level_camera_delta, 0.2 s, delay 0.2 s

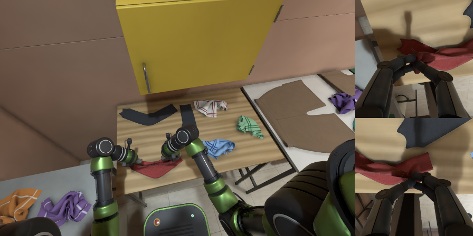R -29 754 285, -1 100 4, 95 0 31, 0, tips 0 -5 142, 12 5 144, -12 4 144. L -222 757 264, -2 99 14, 100 3 -8, 0, tips 0 6 142, 12 -4 144, -12 -5 144. Base. Head -9 54. Camera 1622, 0 81 58, 100 0 0

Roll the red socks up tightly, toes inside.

R502480485510500501500t500524485i500481489m500481489 L502479485513500502500t500477485i500518489m500519489 B500500500 E500500
